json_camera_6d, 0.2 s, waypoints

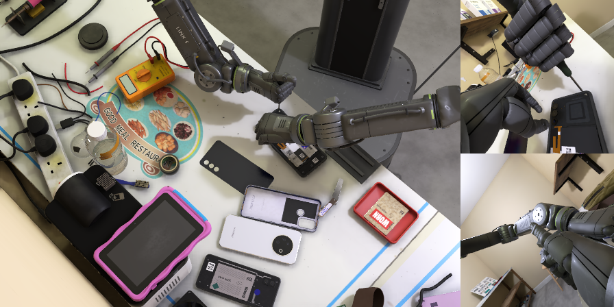R 154 -170 1415, 93 -37 1, 32 80 -51, 0, tips 59 78 67, 19 36 49, 5 34 43, -10 33 39, -23 30 41. L 85 -42 1472, -16 32 93, 93 37 3, 6, tips 12 -26 105, 13 -52 105, 5 -37 62, -8 -34 56, -18 -33 50. Base. Camera 1380, -3 -39 -92
{"right": {"position": [0.154, -0.170, 1.415], "rotation": [-0.175, -0.479, -0.860, 0.322, 0.798, -0.510], "gripper": 0.000, "thumb": [0.059, 0.078, 0.067], "index": [0.019, 0.036, 0.049], "middle": [0.005, 0.034, 0.043], "ring": [-0.010, 0.033, 0.039], "little": [-0.023, 0.030, 0.041]}, "left": {"position": [0.085, -0.042, 1.472], "rotation": [0.339, -0.872, 0.353, 0.927, 0.374, 0.034], "gripper": 0.006, "thumb": [0.012, -0.026, 0.105], "index": [0.013, -0.052, 0.105], "middle": [0.005, -0.037, 0.062], "ring": [-0.008, -0.034, 0.056], "little": [-0.018, -0.033, 0.050]}, "base": [0.000, 0.000, 0.000]}

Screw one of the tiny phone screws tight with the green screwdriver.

{"right": {"position": [0.155, -0.169, 1.418], "rotation": [-0.180, -0.481, -0.858, 0.315, 0.798, -0.514], "gripper": 0.000, "thumb": [0.054, 0.081, 0.067], "index": [0.019, 0.037, 0.047], "middle": [0.004, 0.038, 0.044], "ring": [-0.010, 0.035, 0.039], "little": [-0.024, 0.031, 0.040]}, "left": {"position": [0.086, -0.041, 1.473], "rotation": [0.339, -0.872, 0.353, 0.927, 0.374, 0.034], "gripper": 0.006, "thumb": [0.012, -0.026, 0.104], "index": [0.013, -0.053, 0.105], "middle": [0.005, -0.037, 0.063], "ring": [-0.008, -0.034, 0.056], "little": [-0.018, -0.033, 0.050]}, "base": [0.000, 0.000, 0.000]}
